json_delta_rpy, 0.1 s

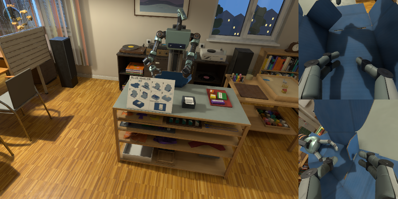R 637 -162 889, 42 71 -57, 49 -71 -52, 50, tips 0 -34 145, 12 33 147, -12 33 146. L 627 -2 821, 4 -67 -74, -99 7 -12, 38, tips 0 27 144, 12 -29 146, -12 -27 145. Base. Camera 2497 37 1754, -83 -13 -54, -18 98 3

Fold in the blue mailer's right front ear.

{"right": {"position": {"x": -20.7, "y": -10.3, "z": -3.5}, "rotation": {"roll": 1.9, "pitch": 4.7, "yaw": -3.3}}, "left": {"grip": 0.34}}
